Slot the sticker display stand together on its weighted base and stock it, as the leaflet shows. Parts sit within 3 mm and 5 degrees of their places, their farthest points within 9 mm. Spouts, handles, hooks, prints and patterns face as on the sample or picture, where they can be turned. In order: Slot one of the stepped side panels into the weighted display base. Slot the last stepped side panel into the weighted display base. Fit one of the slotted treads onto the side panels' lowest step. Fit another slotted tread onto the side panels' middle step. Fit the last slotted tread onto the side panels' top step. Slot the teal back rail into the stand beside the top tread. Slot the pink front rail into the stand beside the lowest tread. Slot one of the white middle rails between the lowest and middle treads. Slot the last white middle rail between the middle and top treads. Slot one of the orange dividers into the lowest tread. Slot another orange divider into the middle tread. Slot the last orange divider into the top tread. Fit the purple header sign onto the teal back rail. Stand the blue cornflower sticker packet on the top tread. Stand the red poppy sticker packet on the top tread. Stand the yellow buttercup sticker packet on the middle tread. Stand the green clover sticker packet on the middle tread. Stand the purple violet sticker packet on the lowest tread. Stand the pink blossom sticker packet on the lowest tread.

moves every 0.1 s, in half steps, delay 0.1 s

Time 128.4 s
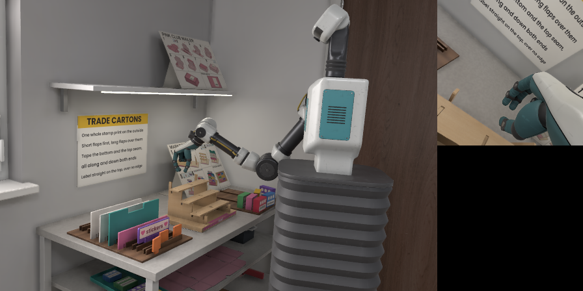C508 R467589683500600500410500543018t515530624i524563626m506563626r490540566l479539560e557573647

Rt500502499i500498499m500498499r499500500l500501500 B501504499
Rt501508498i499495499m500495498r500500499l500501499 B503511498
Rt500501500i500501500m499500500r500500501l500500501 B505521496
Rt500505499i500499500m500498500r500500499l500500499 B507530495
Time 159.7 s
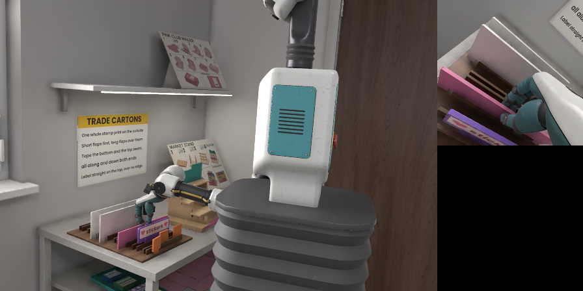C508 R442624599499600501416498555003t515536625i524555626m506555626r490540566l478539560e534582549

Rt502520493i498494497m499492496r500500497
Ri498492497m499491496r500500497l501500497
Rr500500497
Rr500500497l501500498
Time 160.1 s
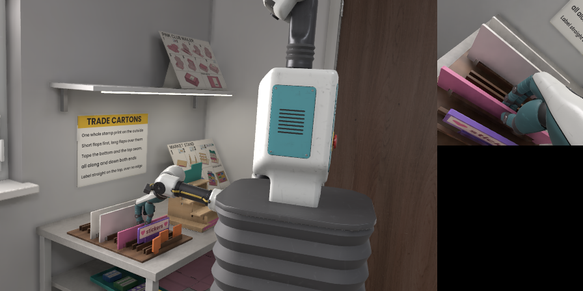C508 R442624599499600501416498555001t515539624i523555625m506555625r490540563l479539557e534582549

Rr500500497l501500498
hold
Rr500501497l500500498
hold
Rr500501498l500501498
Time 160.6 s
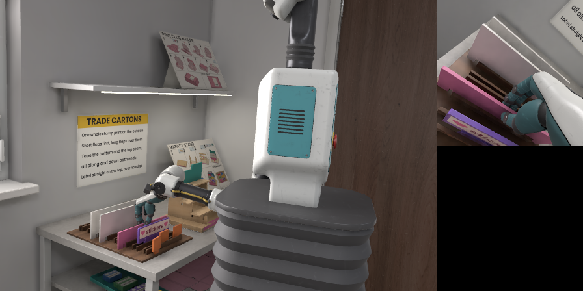C508 R442624599499600501416498555001t515539624i524555625m506554626r490540560l479539554e534582549

hold
R500494498
R500488498r499501499l500501499
R500476498
R500464498
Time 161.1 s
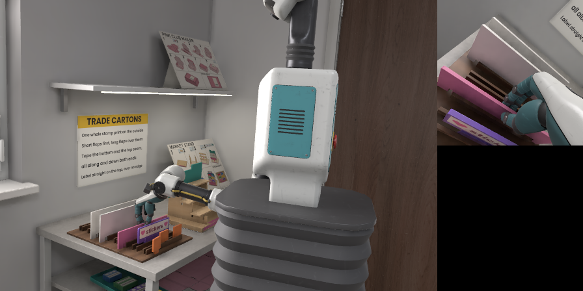C508 R442624599499600501416498555001t515539624i524555625m506555626r490541557l479541552e534582549

R500450498r500502499l500501499
R500436498
R500426498
R500424498
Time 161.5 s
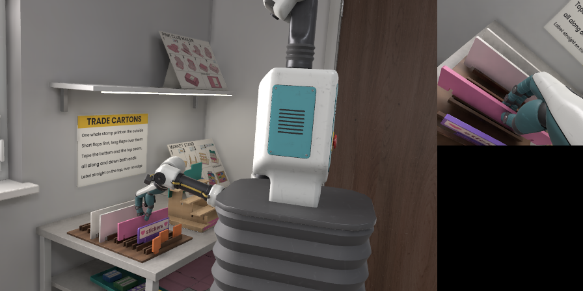C508 R442614599498600501416498555001t515539624i524555625m506554626r490543556l478542551e533582550

R503426496
R501438496
R501456496
R500478498
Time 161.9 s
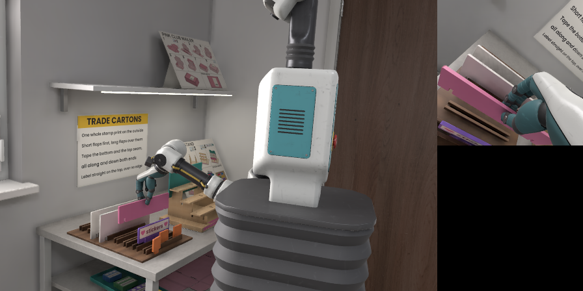C508 R443600599498600501416498555001t515539624i524555625m506554626r490543556l478542551e530580552

R500490498
hold
hold
B501502495
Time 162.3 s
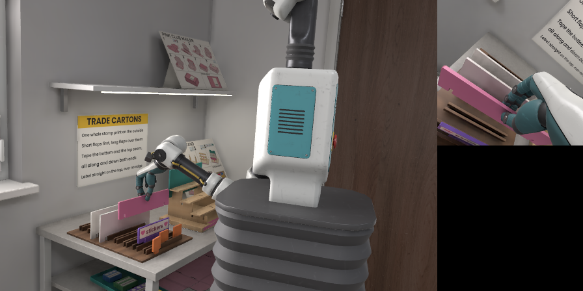C508 R443598599499600501416498555001t515539624i524555625m506554626r490543556l478542551e529580552

B502508481
B505514465
B506518457
B505516462
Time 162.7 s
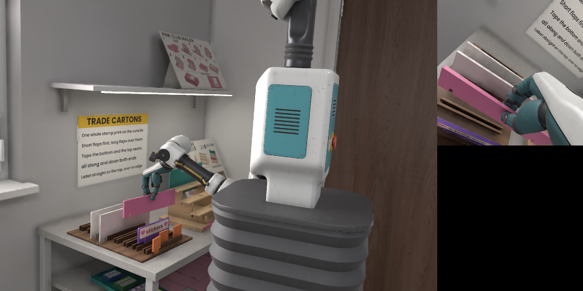C508 R448598603499600501420498560001t515539624i524555625m506554626r490543556l478542551e531580550

B503510477
hold
hold
hold
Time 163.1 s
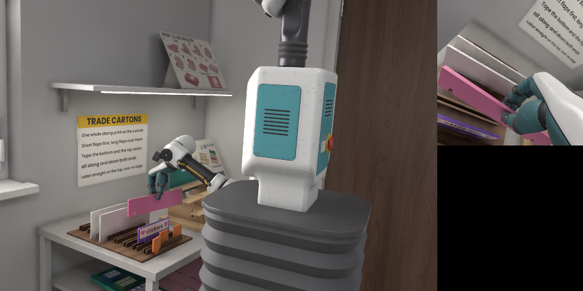C508 R452598604499600501424498565001t515539624i524555625m506554626r490543556l478542551e533580548

hold
hold
hold
hold
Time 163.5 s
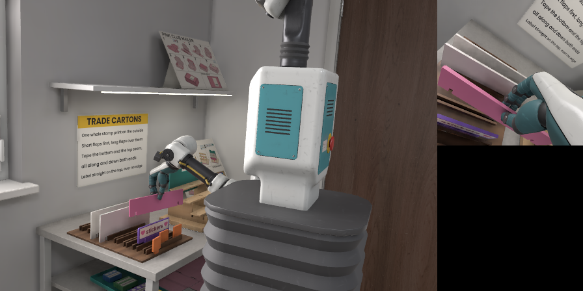C508 R453598605499600501424498565001t515539624i524555625m506554626r490543556l478542551e533580548

hold
hold
R513496508
R525496521500498500500
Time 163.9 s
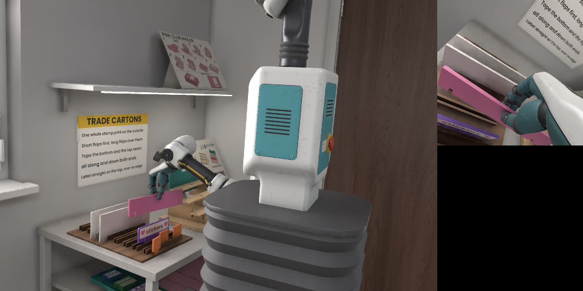C508 R453598605499600501424498565001t515539624i524555625m506554626r490543556l478542551e533580548

R546496541500494500500
R563498558502494502500
R575498570502492502500
R576498573500492500500
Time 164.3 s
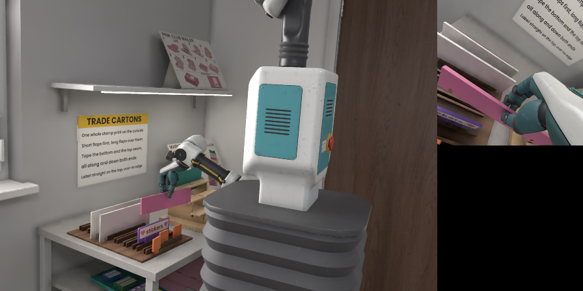C508 R463598615498600501422498562001t515539624i524555625m506554626r490543556l478542551e544579558

R578496573500492500500
R576498573502492502500
R575500570502492502500
R577502571502494500500
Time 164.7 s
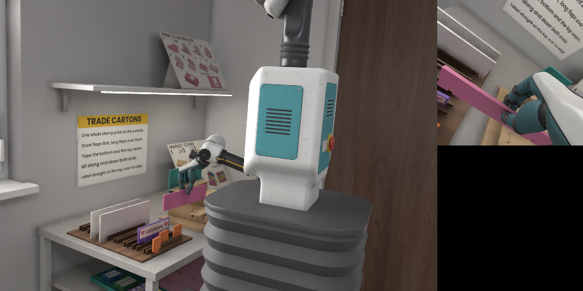C508 R477598629498600501418497558001t515539624i524555625m506554626r490543556l478542551e566568577

R576504573500494500500
R576508575500492502500
R576510575502492502500t501517494i498491496
R574510572502492500500
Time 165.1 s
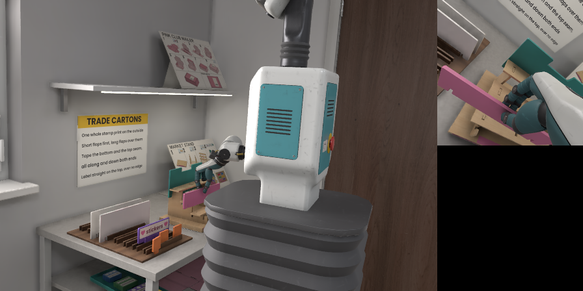C508 R494601647496600501415496552001t515539624i524555625m506554626r490543556l478542551e583549589

R569514567502492500500
R562520562502494500500
R542528538
R518528513500498500500
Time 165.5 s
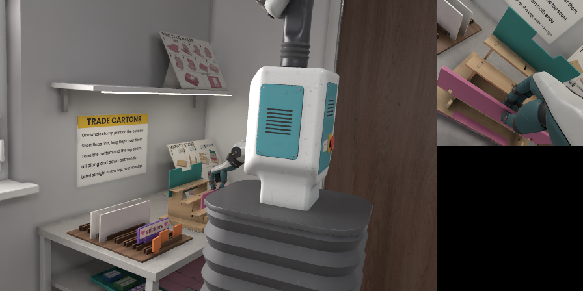C508 R508605661496600502412495548001t514538625i523554625m506554625r490543556l478542551e588538595

R502518498
hold
hold
hold
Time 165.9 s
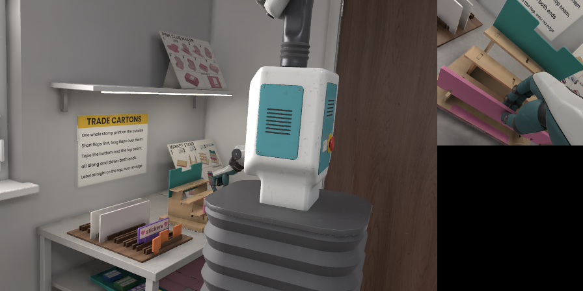C508 R509609662496600502412495547001t514538625i523554625m506554626r490543556l478542551e586541593

hold
R496502497502504500500
R492506497504506499500
R492508497504504499500
R494508497
